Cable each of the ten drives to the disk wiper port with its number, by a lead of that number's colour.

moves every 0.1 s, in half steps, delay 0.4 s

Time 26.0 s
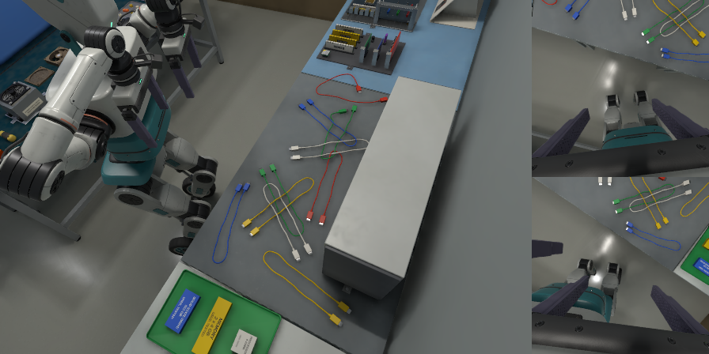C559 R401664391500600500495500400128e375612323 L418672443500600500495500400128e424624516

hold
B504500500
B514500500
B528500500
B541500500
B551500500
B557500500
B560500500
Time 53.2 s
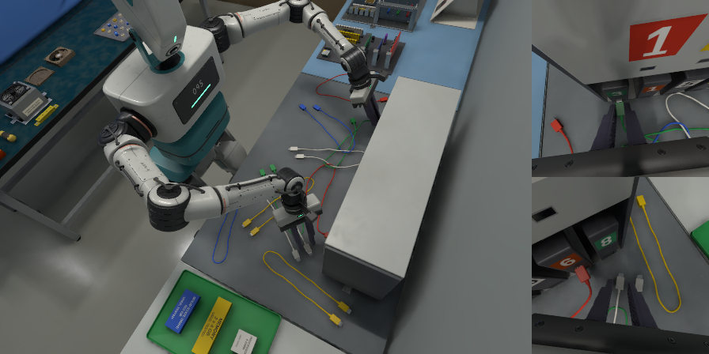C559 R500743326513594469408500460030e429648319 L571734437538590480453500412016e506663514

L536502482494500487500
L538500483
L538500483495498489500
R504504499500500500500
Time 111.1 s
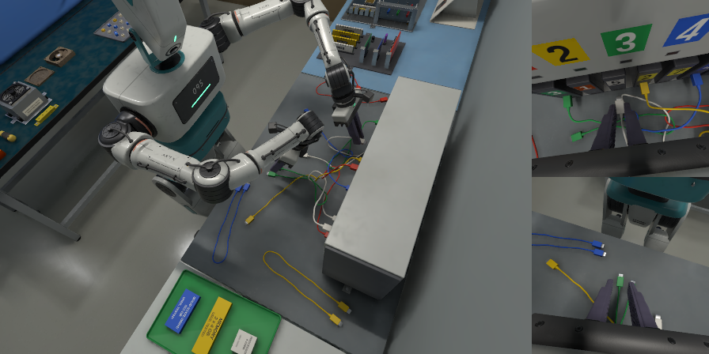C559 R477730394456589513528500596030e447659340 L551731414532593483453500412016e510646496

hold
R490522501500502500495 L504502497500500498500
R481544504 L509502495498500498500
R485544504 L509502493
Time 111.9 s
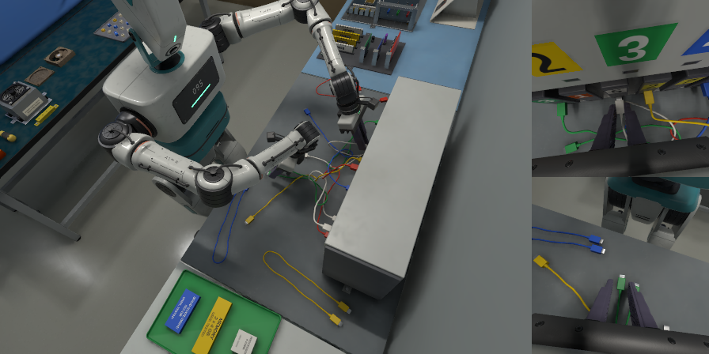C559 R474741395456589513528500596025e447665340 L556735411533593482454499411016e511649492

R502506498500500500475 L528500485497500494500
R502504498 L534500484495500491500
L539500481493500489500
hold
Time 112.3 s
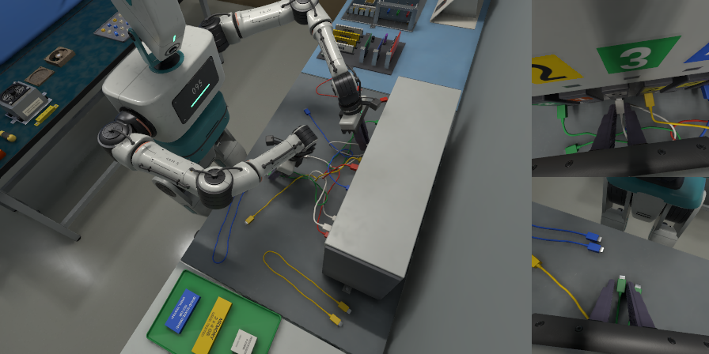C559 R473745395456589513528500596025e446667340 L556735411533593482454499411016e511649491

hold
L524500489495500493500
L513500494497500496500
L506500497498500498500
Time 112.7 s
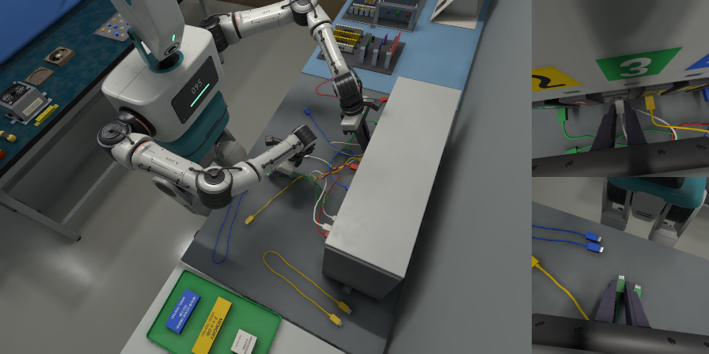C559 R473745396457589513528500596016e446667340 L557735410533593483454500411016e511650489

L500500500
L500500500498500500500
hold
R504504499 L500500500
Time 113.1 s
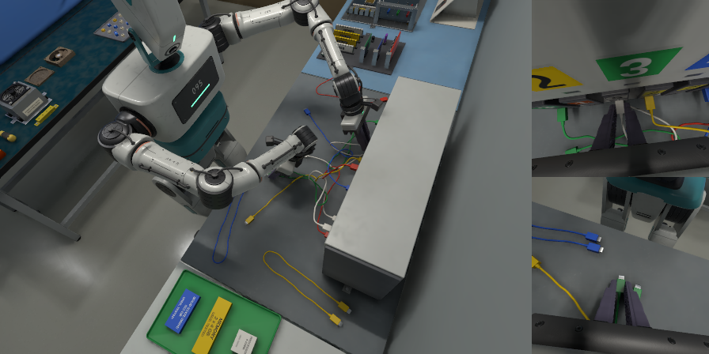C559 R473745396456589513528500596016e446667340 L557735410533593483454500411016e511650490

hold
R504500499 L500500502500500500514
R506478497500506498500 L500500500
R509450495500512498500e492468483
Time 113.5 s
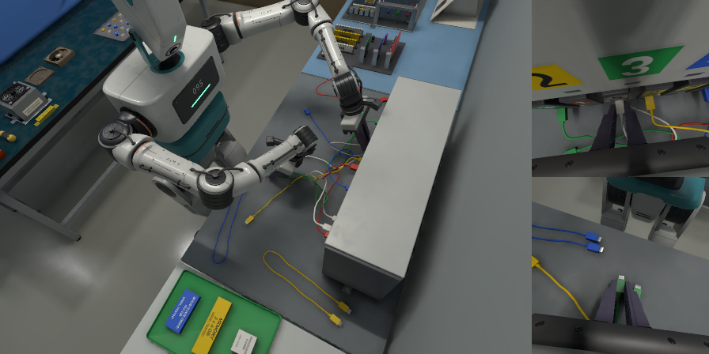C559 R473745396456589513528500596016e447667340 L557735410533592482454499411016e511650490

R511426495500522500500e491454479
R515412494500530502500e485454476
R514418484500534502500e481462472
R514434471500536500500e472468462 L498496500500500500470
R515452463502536500500e470474462 L489476505
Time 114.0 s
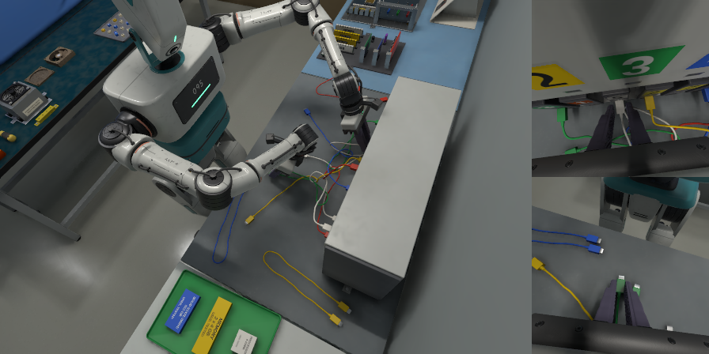C559 R474740395457589515533500595016e446664338 L557735410533593482454499411030e511650491

R515462460502536502500e468480464 L478454511500496500500
R513472459500536502500e466488464 L468436516500482500500
R511476459500534500500 L463430520502470500500
R509480461500534500500 L466436518502464502500e490458497
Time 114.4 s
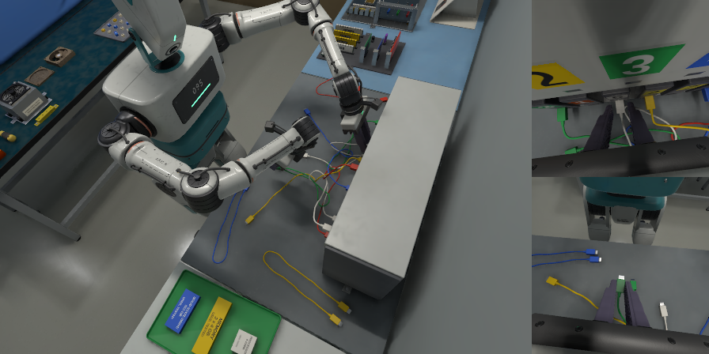C559 R477722391462589525555500583016e441655331 L557734411533593482454499411030e511649491

R510482465500534500500 L472450513502464502500e491462489
R510484467500534500500 L476460511502464502500e492468483
R510484467500536502500 L481466510500464502500
R510484469500536502500 L483468508500464502500
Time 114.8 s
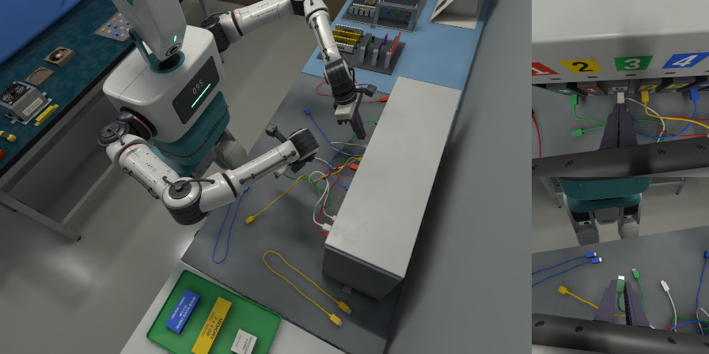C559 R480715382470589535576500565016e434651323 L551721414536592486465499406000e509642495

R508484471500534500500 L485470508502464502500
R508486471500534500500 L485472508502464500500
R508486471500536500500e466488480 L485474510500464500500
R509486473500536500500e466486482 L488476515500464502500
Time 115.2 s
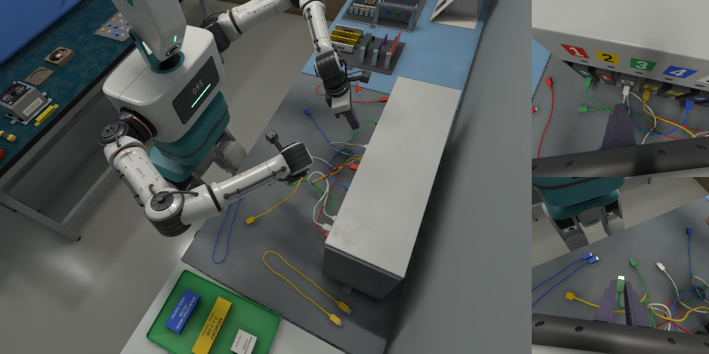C559 R483711374482589543592501539016e424650316 L545711417537593498496499400000e507634491

R507488473500536500500e464490481 L490480519500464502500
R507490473500534500500e466492484 L491490521500464502500
R508490471500534500500 L497500526500464500500
R507490473500536500500 L503510527500464500500
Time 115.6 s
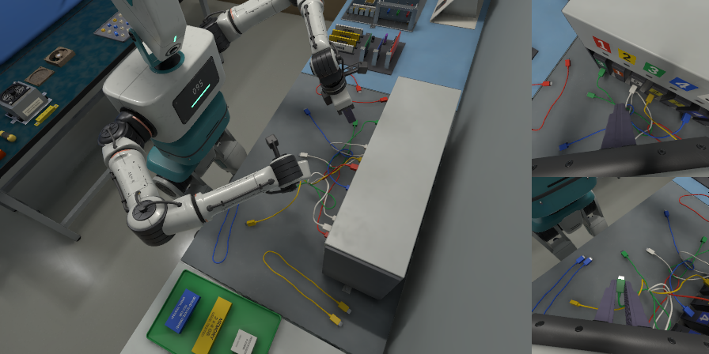C559 R484708367494589546599500512016e416648311 L542705419536593508524499403000e506631487

R507488473500536500500 L507520525500464502500
R507490473500534500500 L511526522500464502500e503506490
R507492473500534500500 L514528520500464500500
R509490473500536500500 L513530522500466500500
